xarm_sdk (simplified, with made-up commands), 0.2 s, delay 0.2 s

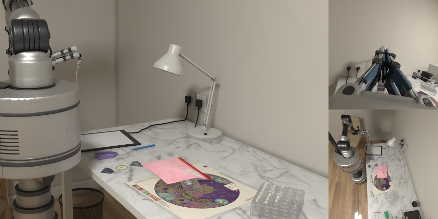R 481 50 409, 36 -88 31, -93 -37 0, 1. Camera -1268 -759 631, 95 22 -24, 23 -97 2
arm.set_servo_cartesian([480.9, 50.0, 409.3, 0.1, -72.2, 111.9])
arm.set_gripper_position(10)

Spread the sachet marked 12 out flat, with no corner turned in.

arm.set_servo_cartesian([481.1, 50.0, 409.6, 0.1, -72.2, 111.9])
arm.set_gripper_position(9)
